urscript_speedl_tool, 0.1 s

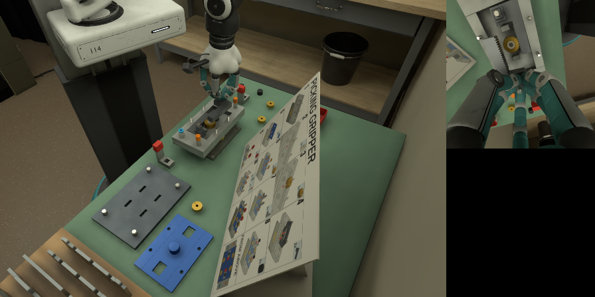R -19 510 683, -6 100 3, 27 -1 96, 6, tips 0 -10 145, 11 -4 147, 6 8 145, -8 10 146, -12 -4 147. Base. Camera 636, -1 73 68, 100 2 0

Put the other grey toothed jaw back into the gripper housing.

speedl(in_tool([0.004, 0.005, 0.061, -0.12, 0.03, -0.01]), a=5)
rq_move(220)
set_thumb([0.000, 0.000, 0.000])
set_index([0.000, 0.000, 0.000])
set_middle([-0.007, 0.019, 0.008])
set_ring([0.000, 0.000, 0.000])
set_little([0.000, 0.000, 0.000])
set_base([0.000, 0.000, 0.00])
